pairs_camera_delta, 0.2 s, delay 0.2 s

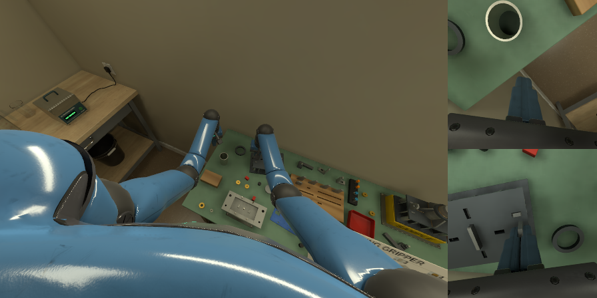R 189 39 927, -1 53 85, -99 -14 8, 6. L -58 -35 945, 0 52 85, -97 22 -13, 0. Base. Camera 902, 0 -53 -85

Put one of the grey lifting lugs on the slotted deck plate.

R: position x=+2 y=+1 z=+3 grip=-6 | L: position x=+0 y=+0 z=+0 | base forward=+0 left=+0 turn_left=+0.0
